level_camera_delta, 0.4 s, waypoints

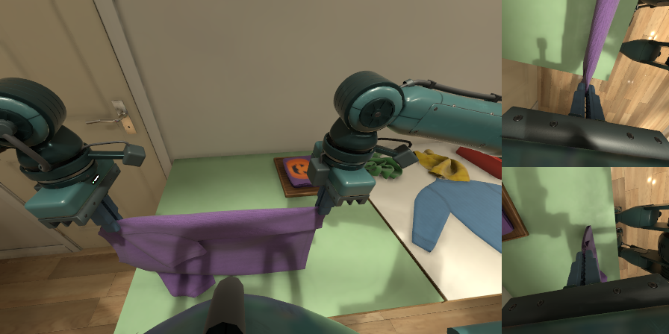R 143 294 228, 0 100 0, 10 0 -99, 3. L -250 292 190, 0 100 0, 11 0 -99, 4. Base. Head -6 40. Camera 1343, 0 64 76, 100 0 0

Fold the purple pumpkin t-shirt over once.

R496536542501501501497 L495538542500501501502 B500500500 E500500
